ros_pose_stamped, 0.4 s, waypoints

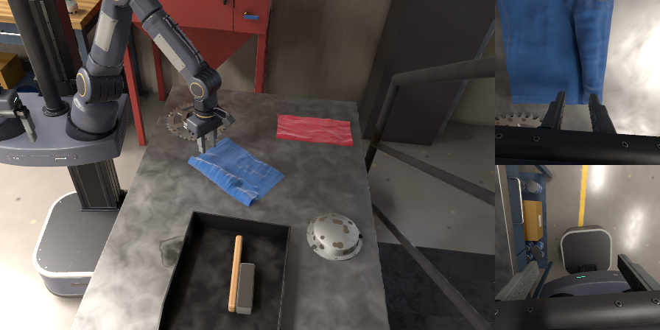R 372 58 245, 0 0 -100, 0 -100 0, 110. L 216 530 72, 0 0 -100, 67 -74 0, 32. Camera 1137 570 903, -71 7 -70, 5 100 4
right_pose: {position: {x: 0.3724, y: 0.0584, z: 0.2447}, orientation: {x: 1.000, y: 0.000, z: -0.001, w: 0.001}}
right_gripper: {position: 0.1100}
left_pose: {position: {x: 0.2162, y: 0.5304, z: 0.0724}, orientation: {x: -0.934, y: -0.357, z: -0.002, w: 0.001}}
left_gripper: {position: 0.0321}

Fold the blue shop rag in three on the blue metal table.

right_pose: {position: {x: 0.3726, y: 0.0585, z: 0.2446}, orientation: {x: 1.000, y: 0.000, z: -0.001, w: 0.001}}
left_pose: {position: {x: 0.2256, y: 0.5202, z: 0.0183}, orientation: {x: -0.934, y: -0.357, z: 0.000, w: 0.000}}
left_gripper: {position: 0.0379}
